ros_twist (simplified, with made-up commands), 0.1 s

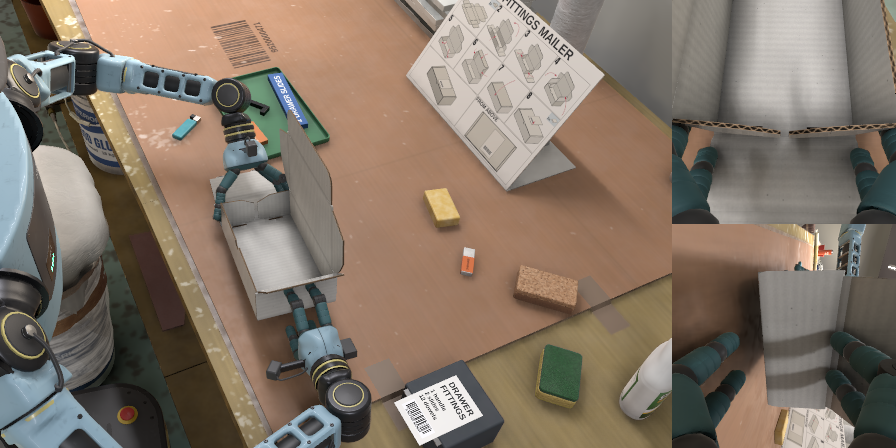R 481 -92 69, -6 97 -23, -1 23 97, 72, tips 18 -43 132, 19 45 131, -19 45 131, -19 -43 131. L 463 188 25, 6 -72 -69, -100 -8 0, 112, tips 17 78 123, 19 -77 124, -19 -67 129, -19 67 129. Base. Camera 271 -739 1061, 24 62 -75, 96 -28 8

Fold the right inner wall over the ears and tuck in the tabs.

right_twist: {linear: {x: -0.004, y: 0.031, z: -0.017}, angular: {x: -0.88, y: -0.04, z: -0.01}}
right_gripper: {position: 0.062}
right_thumb: {thumb_x: 0.000, thumb_y: 0.035, thumb_z: -0.005}
right_index: {index_x: 0.000, index_y: -0.074, index_z: -0.004}
right_middle: {middle_x: 0.000, middle_y: -0.088, middle_z: -0.003}
right_ring: {ring_x: 0.000, ring_y: 0.057, ring_z: -0.005}
left_twist: {linear: {x: -0.001, y: -0.005, z: 0.002}, angular: {x: 0.00, y: 0.00, z: 0.00}}
left_gripper: {position: 0.112}
left_thumb: {thumb_x: -0.002, thumb_y: -0.018, thumb_z: 0.009}
left_index: {index_x: 0.000, index_y: 0.018, index_z: 0.015}
left_middle: {middle_x: 0.000, middle_y: -0.009, middle_z: -0.002}
left_ring: {ring_x: 0.000, ring_y: 0.028, ring_z: 0.000}
cmd_vel: {linear: {x: 0.000, y: -0.002}, angular: {z: -0.01}}
